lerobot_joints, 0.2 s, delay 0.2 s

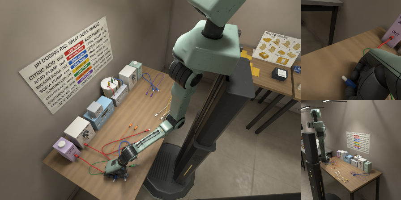R joints -54 -9 101 -12 -61 49, 346 350 859, -16 22 -96, 97 22 -11, 9, tips 22 36 129, 24 76 131, 7 52 90, -13 49 79. Torso joints 806. Base. Camera 97 542 1976, 15 -61 -78, -96 -27 3
{"j1.pos": -53.6, "j2.pos": -9.0, "j3.pos": 101.3, "j4.pos": -12.3, "j5.pos": -61.0, "j6.pos": 49.0, "grip.pos": 8, "thumb_x.pos": 22.2, "thumb_y.pos": 36.2, "thumb_z.pos": 128.6, "index_x.pos": 23.6, "index_y.pos": 75.7, "index_z.pos": 130.5, "middle_x.pos": 7.5, "middle_y.pos": 52.5, "middle_z.pos": 89.7, "ring_x.pos": -13.5, "ring_y.pos": 48.8, "ring_z.pos": 79.3, "t1.pos": 806.3, "forward.pos": 0.0, "left.pos": 0.0, "turn_left.pos": 0.0}

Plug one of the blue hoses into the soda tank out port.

{"j1.pos": -61.7, "j2.pos": -9.0, "j3.pos": 99.5, "j4.pos": -28.4, "j5.pos": -65.5, "j6.pos": 75.8, "grip.pos": 1, "thumb_x.pos": 22.2, "thumb_y.pos": 39.5, "thumb_z.pos": 128.5, "index_x.pos": 24.0, "index_y.pos": 67.7, "index_z.pos": 130.5, "middle_x.pos": 7.4, "middle_y.pos": 52.7, "middle_z.pos": 90.1, "ring_x.pos": -13.5, "ring_y.pos": 48.7, "ring_z.pos": 79.0, "t1.pos": 806.2, "forward.pos": 0.2, "left.pos": 0.0, "turn_left.pos": 0.0}
